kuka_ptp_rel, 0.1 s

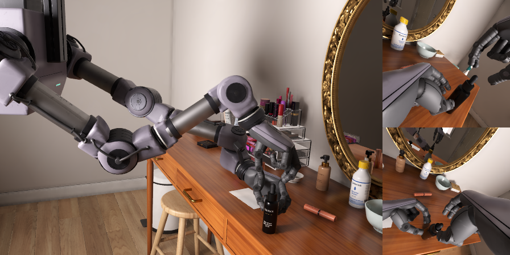R joints 44 -11 81 -17 -89 10, 671 -204 147, 0 1 -100, 99 -17 0, 38, tips 15 20 125, 23 74 125, 5 74 125, -11 40 66, -27 38 59. L joints 59 -20 19 62 -40 -8, 682 -175 50, -15 -90 -41, -99 16 0, 22, tips 15 -28 125, 22 -65 126, 5 -65 125, -11 -40 66, -27 -37 59. Torso joints 499. Base. Camera 444 -980 447, 3 97 -24, 100 -3 4

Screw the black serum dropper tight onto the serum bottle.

R: PTP_REL {A1 -0.65, A2 0.20, A3 -0.70, A4 0.18, A5 0.86, A6 0.01}
R: GRIP(34.3)
R: SET_thumb({thumb_x -0.1, thumb_y 3.1, thumb_z 0.0})
R: SET_index({index_x -0.1, index_y -3.0, index_z 0.0})
R: SET_middle({middle_x 0.0, middle_y -3.2, middle_z 0.0})
L: GRIP(25.8)
L: SET_thumb({thumb_x -0.1, thumb_y 3.0, thumb_z -0.1})
L: SET_index({index_x 0.4, index_y -2.8, index_z 0.0})
L: SET_middle({middle_x 0.0, middle_y -2.8, middle_z -0.1})
